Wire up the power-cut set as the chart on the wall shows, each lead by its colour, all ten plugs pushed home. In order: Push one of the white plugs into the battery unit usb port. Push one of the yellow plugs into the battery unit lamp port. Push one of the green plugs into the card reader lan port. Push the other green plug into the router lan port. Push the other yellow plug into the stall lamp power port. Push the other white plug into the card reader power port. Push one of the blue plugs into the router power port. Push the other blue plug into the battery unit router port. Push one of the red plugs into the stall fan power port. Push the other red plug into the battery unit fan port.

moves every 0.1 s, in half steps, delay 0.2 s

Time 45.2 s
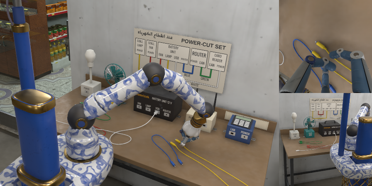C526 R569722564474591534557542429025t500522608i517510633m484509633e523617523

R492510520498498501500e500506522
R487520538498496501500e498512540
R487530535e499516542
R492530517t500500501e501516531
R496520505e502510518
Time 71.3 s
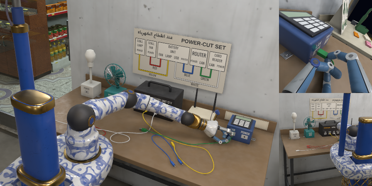C526 R633721577594532491485516402021t500528600i510510637m494511637e497674580

R511508519t500500501
R512504518
R508502519502498499500
R504502521
R504504521
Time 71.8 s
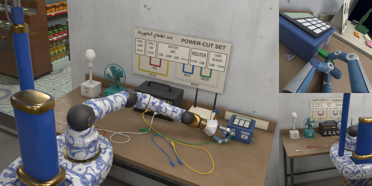C526 R633721578594533491485516402022t500528601i509511637m493512637e498674580

R505506518
R502508511
R501508502
R499508496
R500508493
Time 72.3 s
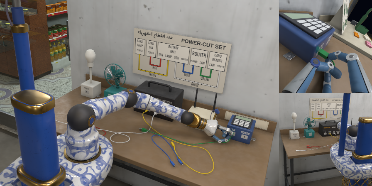C526 R633721578594532491485517403021t500528601i510510637m494511637e497674581

R499506496
R500506500t500500501i487496492m509495493
Rm509497493
Rt500500502
Rt500489515i494498496m502497496
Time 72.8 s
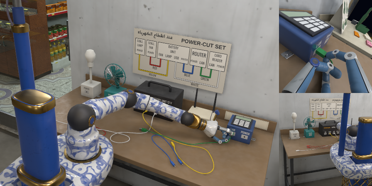C526 R633721576594533492485517403015t500528602i510504636m494505636e497675581

Rt500461530i498501495m497499495
R498504501t500458528i504504495m491502495
R484498501t500468515i507506494m487505494
R467490498501498502500i507505498m488506494
R455480487506498508500t500486505i504503501m488507497
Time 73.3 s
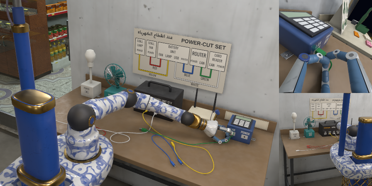C526 R632720576594533492486517402006t500493629i512507632m490505632e496674581

R452472472513500520500t500493502i502501502m489506500
R458474466522502536500m495503502
R468482466527502547500m502499504
R477484479525498541500m505498504
R483486489518498531500t500501500
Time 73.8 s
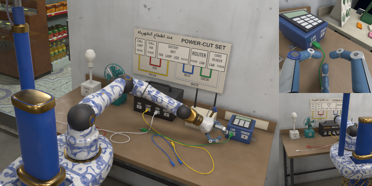C526 R621715569582557499480528406026t500480633i517510632m479511631e496645580

R487494492513500527500
R491494489513500523500
R489492491514498522500
R485486488516498523500
R484472479516498523500
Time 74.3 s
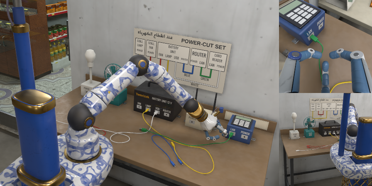C526 R617715567570571506474533409023t500481633i517510632m483510633e512618550

R477472477517498525500e541480334
R484482487512496518500e526496384
Re512502446
R498498501
hold
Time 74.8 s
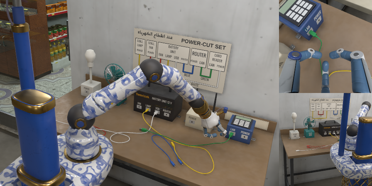C526 R614710564558580514469538413023t500481633i517510632m483510633e520613519

hold
B500493500
B500482500
B499471500
B498464500
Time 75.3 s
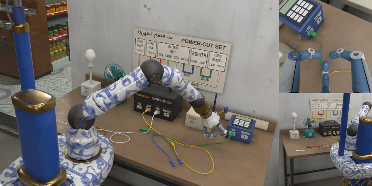C526 R616709562558580514470538413023t500481633i517510632m483510633e524613517

R500500500 B498461501
B498462501
B499469500
B499479500
hold
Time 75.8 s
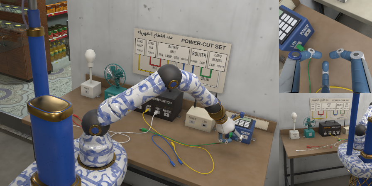C526 R633710551558580515469538413023t500481633i517510632m483510633e539613506

hold
hold
hold
hold
hold
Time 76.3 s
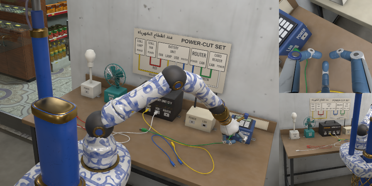C526 R634710550558580515470538413023t500481633i517510632m483510633e541613505

hold
hold
R481500508e493490500
R459500518501496502500e486480500
R438498527502490503500e477470501
R424498534503482505500
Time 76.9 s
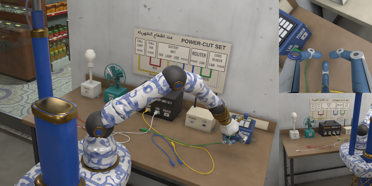C526 R630710552558580516470538412023t500481633i517510632m483510633e540611505

R418500535504474509500
R416504536503470512500e502498434
R421514533503468515500e536544380
R452502522502476511500e554584356
R488488508504490502500e536568399
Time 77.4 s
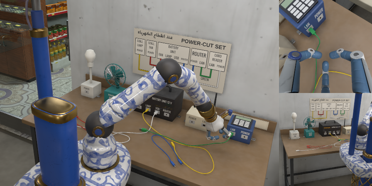C526 R608711562546584529488538408023t500481633i517510632m483510633e538609493

hold
hold
R500500500
hold
R500498500
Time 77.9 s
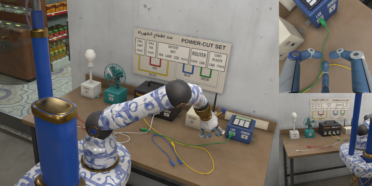C526 R607710563544584532491539409023t500481633i517510632m483510633e543617481

hold
hold
Rt500508507
Rt500513501
Rt500519492
Rt500520488
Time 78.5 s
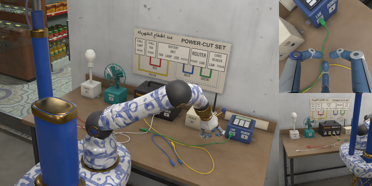C526 R607709563544584532491540409017t500490636i517510632m483510633e543617481

Rt500519487
Rt500517485
Rt500516484
Rt500514483
Rt500512485
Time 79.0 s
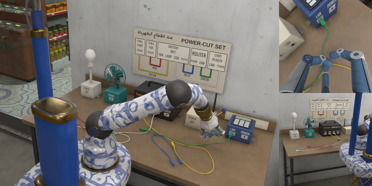C526 R607709563544584532491540409022t500518613i517510632m483510633e543617481

hold
hold
hold
R498502501502502503500
R497504502504510507500t500500501
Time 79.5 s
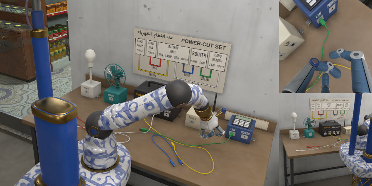C526 R607709563543584532491540409029t500528601i517510632m483510633e543617481

R494506502507518510500t500500502
R491508504509526513500
R487510506511532517500
R484512508512540521500t500500498
R482514509514548524500t500500497
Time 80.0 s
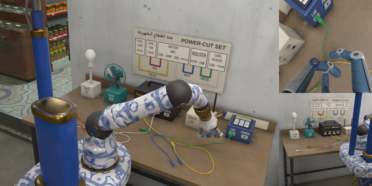C526 R604712564540587530466544417029t500528603i517510632m483510633e543617483

R479516512516554528500
R474516512517562529500t500500499
R470518513515568531500
R468518514515574533500t500500501
R465518516516582535500t500500502
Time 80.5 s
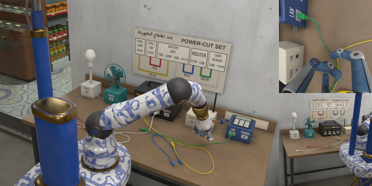C526 R598716566532592524423540451029t500528600i517510632m483510633e544617489

R461518517513586534500
R457516519512592536500t500500502e501500538
R454514521510596534500e502502535
R451514520508598533500t500500498e500502536
R448510523505602533500e498500540
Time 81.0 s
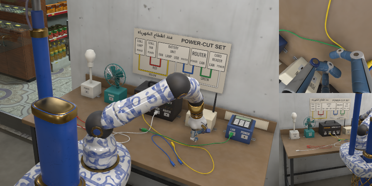C526 R585721571516598515408509538029t500528602i517510632m483510633e544617499

R446510524500604533500e496500541
R444508525498606533500e494502542
R443506526494606530500e493502540
R440502525490604528500t500500501e492500539
R440500525487602528500e492500539
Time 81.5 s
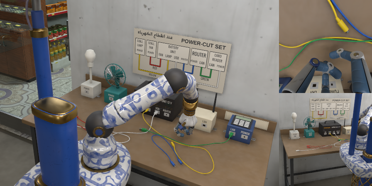C526 R572723577499600508470492595029t500528600i517510632m483510633e543617510

R441496527485600524500t500500502e491500537
R441494530482598524500e490500535
R444494528481594522500e489502534
R444492528478590522500t500500498e489502534
R446490527477584520500e489500531
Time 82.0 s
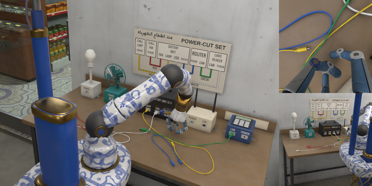C526 R555723584481598502558510581029t500528602i517510632m483510633e540616520

R449490524475578517500e490500528
R452490522475572517500e489502527
R455488523477566515500e488500522
R461488521477558513500t500500501e490500521
R464490519479552512500t500500502e491500518
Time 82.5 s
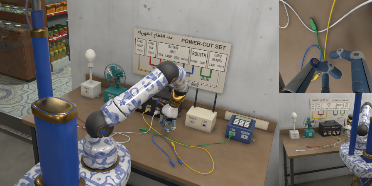C526 R540719591464593499592535515029t500528600i517510632m483510633e537616527

R468492517482544509500e491500516
R474490515484536508500t500500502e493500512
R479492512486530507500
R484494508489522505500t500500498
R489496505494514502500
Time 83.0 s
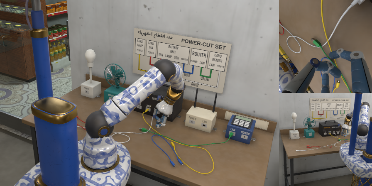C526 R532717595457590498588542476029t500528603i517510632m483510633e534616532

R497498502497506502500
R498500501
R500500500
Rt500500501
hold
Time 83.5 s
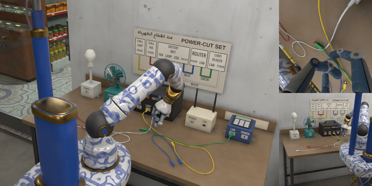C526 R532717595456590498586542471029t500528600i517510632m483510633e534616533

R494504499t500500502
R481516496
R468526495502500499500
R460536493t500500498
R462538494
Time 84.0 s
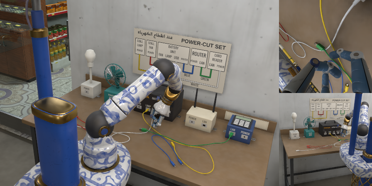C526 R527721594456590499586542472029t500528602i517510632m483510633e533616533

R477534498
R490524499
R497512499
Rt500500501
Rt500500502
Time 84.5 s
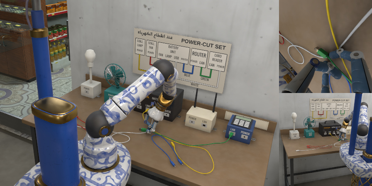C526 R522727594456590499586542472029t500528600i517509632m483510633e534618535

R500502500t500500502
Rt500500502
R499502503
R499504503t500500499
R499504503t500500498
hold
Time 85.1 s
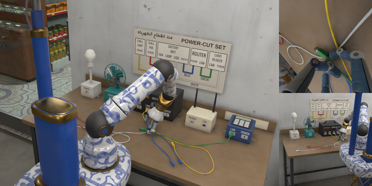C526 R522728594456590499586542472028t500528603i516509632m483510633e534618535

hold
Ri494497502m506496502
Ri493496502m507496502
Rt500500501m508495500
Rt500500502i491495499m510495497
R499500498i491495497m510494496
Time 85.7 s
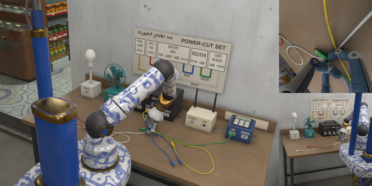C526 R523728595456590499586542472019t500528601i510505633m489506635e534618535

Ri490495496m510495495
Rt500500498i488496494m511496494
Ri488498493
hold
hold
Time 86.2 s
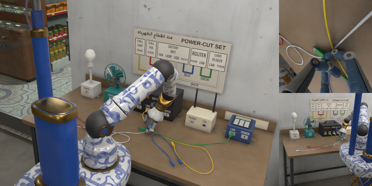C526 R522728594456590499586542472014t500528600i508501635m491501635e534618535

R502484499
R507466496e496482483
R515448490e496472472
R525438483503504498500
R542444472514516496500
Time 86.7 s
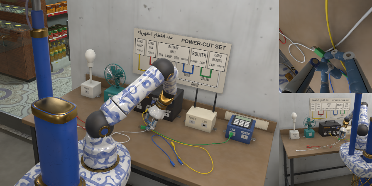C526 R524722593456590499586542472014t500528600i508501635m491501635e533615532

R556458461525528491500
R559474459531536485500
R555484463533540481500
R548490468533542478500
R545492470533542473500
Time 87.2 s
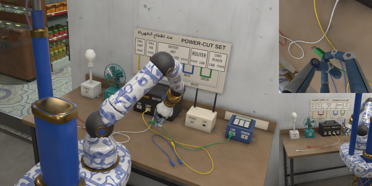C526 R538712586470591528582540459014t500528600i508501634m492501634e530601512

R543494474531544470500
R541496478528544470500
R539498479526542466500
R538498482523542463500
R541498485519542461500e508506497
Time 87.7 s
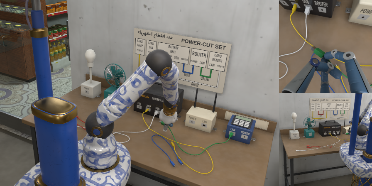C526 R551710580511582556571533438013t500528600i508501634m492501634e526596495

R540498488517542460500
R541498492514542460500
R543498493510542457500
R544500495507542457500
R545500499503542457500
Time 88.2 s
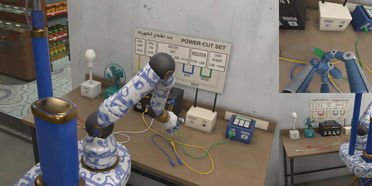C526 R564709576559561553553520418013t500528600i508501634m492501634e531600501

R548502504499542455500
R550504507495542456500
R554506512491542458500
R557508517490542459500
R565516526486538461500
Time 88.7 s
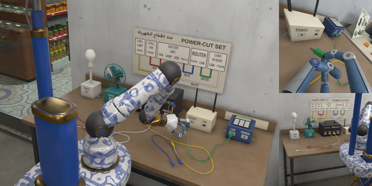C526 R580709575594529520520502402013t500528600i508501634m492501634e539617524

R568524534485534467500
R556534544489524476500
R542540552496512486500
R529540548
R518532538e499544520
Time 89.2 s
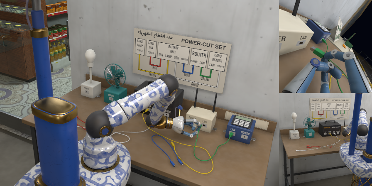C526 R594714583600509496496491400013t500528600i508501634m492501634e540640542

R507520524e501528509
R501508512500498500500
hold
hold
R504500507502510499500
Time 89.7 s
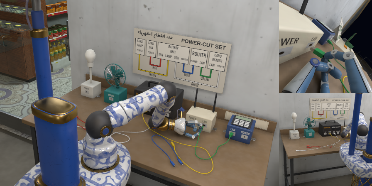C526 R596719588600508496496491401013t500528600i508501634m492501634e540646545

R508500509503520498500
R506502508503516498500
hold
Rt500499499
hold
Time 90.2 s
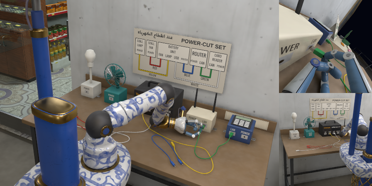C526 R598719588599507486486492401013t500528600i508501634m492501634e539649548

Rt500500501
R498502501503502501500
R499504503
R501504504503502501500t500501502
R502504506
R503504508
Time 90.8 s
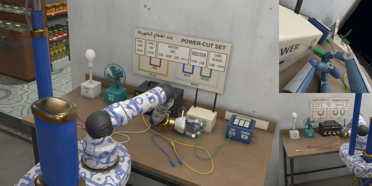C526 R598719589598508485485493401013t500528601i508501635m492502634e539650548

R503504508
R503504508
R504502509
hold
hold
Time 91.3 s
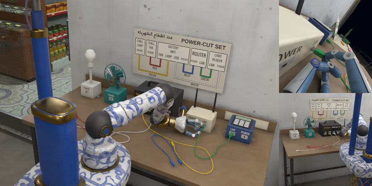C526 R598719590598508484485493401014t500529602i508503635m492503635e538650548

hold
R501504509512498507500
R502504513522496514500
R503506515525496519500
R504506517525494519500
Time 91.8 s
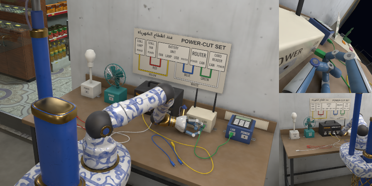C526 R598719591598514486485500401015t500529603i508504635m493505635e539649547

R505504518522494514500
R505504518517496511500t500499497
R503502522
R501502523504498502500t500499498i488492491
R506504523i488492491
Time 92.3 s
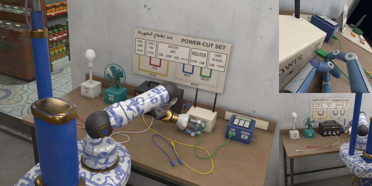C526 R599720593596527491487513402018t500528600i509508636m493509636e542645542

R508506523t500500501
R509504518
R510502515
R506500516
R504500517
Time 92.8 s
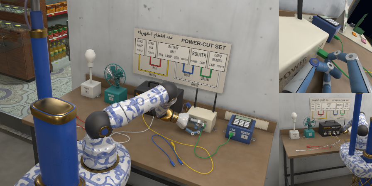C526 R599720594596528491487514402020t500528601i509510636m493511637e541645543

R504500517
R504502514
R503502508
R502504499
R500504493
